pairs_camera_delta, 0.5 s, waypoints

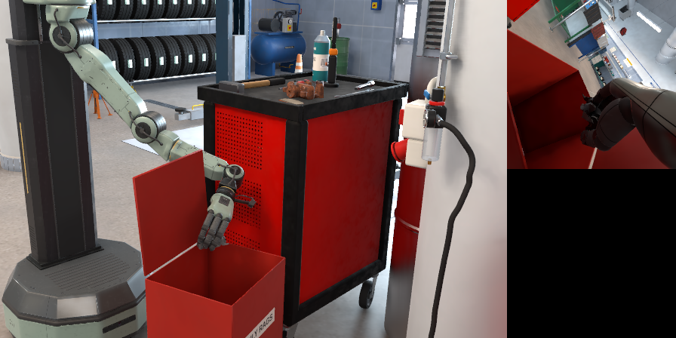R -137 239 1795, -41 91 -7, 9 -4 -100, 45, tips 17 24 148, 27 88 150, 5 87 150, -16 83 145. Camera 1322, 2 -95 -31

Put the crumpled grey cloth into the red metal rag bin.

position x=-1 y=+44 z=+14 grip=-15 thumb thumb_x=+4 thumb_y=+31 thumb_z=-8 index index_x=+0 index_y=-17 index_z=-3 middle middle_x=+0 middle_y=-9 middle_z=-2 ring ring_x=+0 ring_y=-3 ring_z=-1
